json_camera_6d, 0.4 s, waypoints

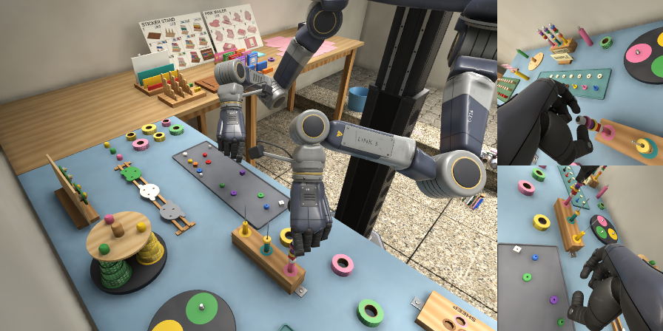R -30 -23 841, -1 80 60, 7 59 -80, 10, tips 17 29 106, 18 66 108, 7 43 74, -10 40 66, -22 39 59. L 97 161 603, -1 80 60, 1 -60 80, 10, tips 17 -30 106, 18 -65 108, 6 -44 74, -10 -40 66, -21 -39 59. Base. Camera 1444, 0 -79 -62
{"right": {"position": [-0.030, -0.023, 0.841], "rotation": [0.998, -0.033, 0.058, 0.066, 0.595, -0.801], "gripper": 0.010, "thumb": [0.017, 0.029, 0.106], "index": [0.018, 0.066, 0.108], "middle": [0.007, 0.043, 0.074], "ring": [-0.010, 0.040, 0.066], "little": [-0.022, 0.039, 0.059]}, "left": {"position": [0.097, 0.161, 0.603], "rotation": [-1.000, -0.018, 0.001, 0.012, -0.597, 0.802], "gripper": 0.010, "thumb": [0.017, -0.030, 0.106], "index": [0.018, -0.065, 0.108], "middle": [0.006, -0.044, 0.074], "ring": [-0.010, -0.040, 0.066], "little": [-0.021, -0.039, 0.059]}, "base": [0.000, 0.000, 0.000]}

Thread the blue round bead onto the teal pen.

{"right": {"position": [-0.030, -0.023, 0.841], "rotation": [0.998, -0.034, 0.058, 0.066, 0.595, -0.801], "gripper": 0.010, "thumb": [0.017, 0.029, 0.106], "index": [0.018, 0.065, 0.108], "middle": [0.007, 0.043, 0.074], "ring": [-0.010, 0.040, 0.066], "little": [-0.021, 0.039, 0.059]}, "left": {"position": [0.097, 0.160, 0.606], "rotation": [-0.822, 0.345, -0.452, -0.569, -0.486, 0.664], "gripper": 0.010, "thumb": [0.017, -0.030, 0.106], "index": [0.018, -0.065, 0.108], "middle": [0.006, -0.044, 0.074], "ring": [-0.010, -0.040, 0.066], "little": [-0.021, -0.039, 0.059]}, "base": [0.000, 0.000, 0.000]}
